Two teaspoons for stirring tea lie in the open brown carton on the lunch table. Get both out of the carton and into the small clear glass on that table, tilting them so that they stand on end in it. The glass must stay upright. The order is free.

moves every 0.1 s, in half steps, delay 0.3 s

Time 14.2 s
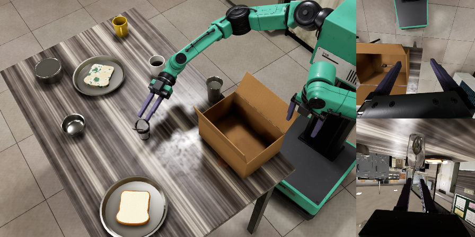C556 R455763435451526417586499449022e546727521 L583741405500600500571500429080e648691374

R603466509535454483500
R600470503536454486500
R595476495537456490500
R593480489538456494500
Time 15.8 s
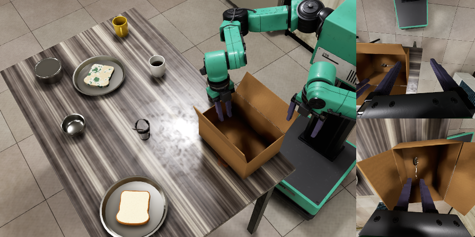C556 R528756423514598486587494549022e540718501 L583741405500600500571500430080e648691374

R518564477506494510500
R509554488503496507500
R503540495
R502528499500498502500
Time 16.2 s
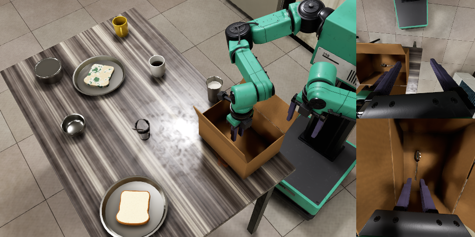C556 R537770413499600502581499559022e542722486 L584741404500600500571500430080e648691374

R502514500
hold
hold
hold
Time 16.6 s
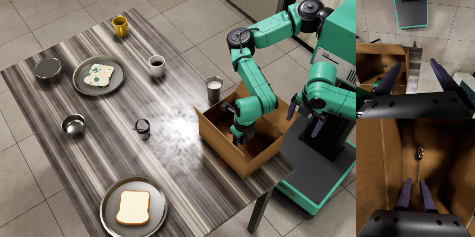C556 R538780411496600503579501561022e543725483 L584741405500600500571500430080e648691374

hold
R501500502
hold
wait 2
R501512502
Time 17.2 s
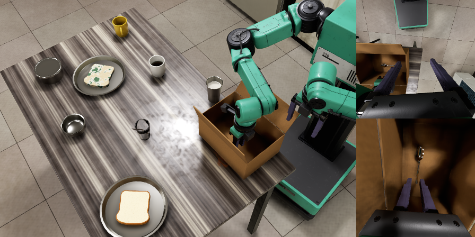C556 R538780411496600503579501561022e543726483 L584741405500600500571500430080e648691374

R503524503
R503534505
R503538505
R505536505500502500500
R505528505
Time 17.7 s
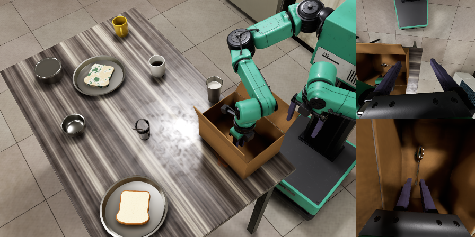C556 R538783411496600503579501561022e544727484 L584741405500600500571500430080e648691374

R503520503
R501514502
hold
hold
